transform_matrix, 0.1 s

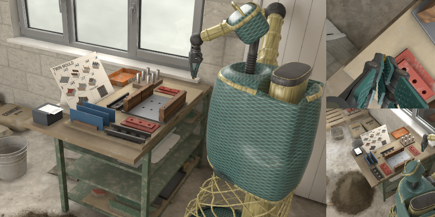R 600 -442 919, 0 -1 -100, 73 68 -1, 4. Base. Camera -481 1338 1654, 54 -72 -43, -79 -61 5
matrix: -0.684 0.730 -0.003 0.600 0.730 0.684 -0.007 -0.442 -0.003 -0.007 -1.000 0.919; gripper: 0.004
base: 0.000 0.000 0.000

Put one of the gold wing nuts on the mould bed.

matrix: -0.684 0.730 -0.002 0.589 0.730 0.684 0.000 -0.390 0.002 -0.001 -1.000 0.918; gripper: 0.000
